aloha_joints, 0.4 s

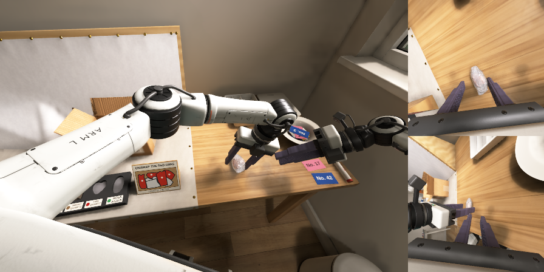R joints 76 50 -93 75 -43 66 0, 501 -162 86, -9 76 -64, 8 -64 -77, 26. L joints 82 -10 -101 54 -96 93 73, 480 -21 29, -4 27 -96, 12 -95 -27, 66. Torso joints 303. Base. Head 15 48. Camera 146 20 530, 65 17 -74, 26 -97 0
[1.432, -0.177, -1.759, 0.947, -1.668, 1.623, 1.272, 0.52, 1.330, 0.879, -1.625, 1.317, -0.745, 1.146, -0.002, 0.20, 0.303, 0.000, 0.000, 0.000, 0.261, 0.837]

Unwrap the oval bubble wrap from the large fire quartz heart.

[1.434, -0.240, -1.753, 0.862, -1.662, 1.633, 1.246, 0.52, 1.330, 0.879, -1.625, 1.317, -0.745, 1.146, -0.002, 0.20, 0.303, 0.000, 0.000, 0.000, 0.261, 0.837]
